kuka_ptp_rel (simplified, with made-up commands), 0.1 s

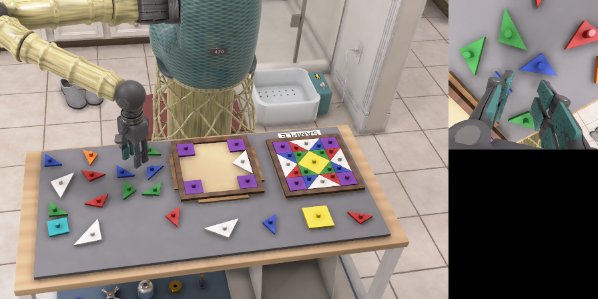R joints 118 69 56 131 93 78 -70, 546 -315 919, 0 1 -100, -78 -62 0, 40. Torso joints 616. Base. Camera 1800 -342 2124, -71 17 -68, 18 98 6

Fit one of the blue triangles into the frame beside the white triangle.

PTP_REL {A1 0.09, A2 0.98, A3 -0.47, A4 -1.18, A5 -0.27, A6 0.12, A7 -2.04}
